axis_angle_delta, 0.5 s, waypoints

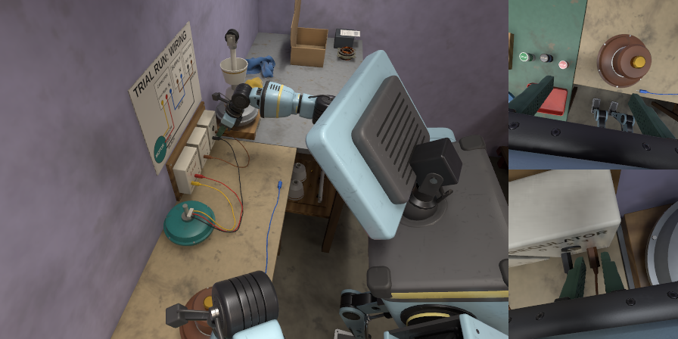R 716 -514 82, 48 -1 -88, 1 -100 2, 24. L 454 295 298, 25 0 -97, -1 -100 0, 110. Base. Camera 346 452 922, 16 -67 -72, -98 -22 -2

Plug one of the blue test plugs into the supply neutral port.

right position: -3.0 0.7 2.7; rotation: 0.00 0.00 -1.00 3.9
left position: 0.0 0.0 0.0
base: 0.0 0.0 0.0
